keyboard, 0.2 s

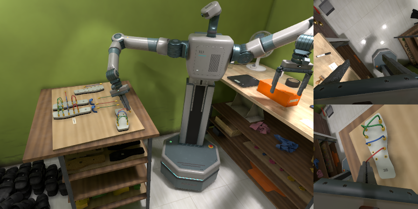R -167 762 1227, 40 90 -15, -89 42 15, 3. L 711 462 974, 0 100 0, -99 0 12, 128. Base. Camera 833, 2 51 86, 100 -4 0

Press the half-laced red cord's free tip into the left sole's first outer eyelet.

R> a3 r8 k5 q2 j5 x2
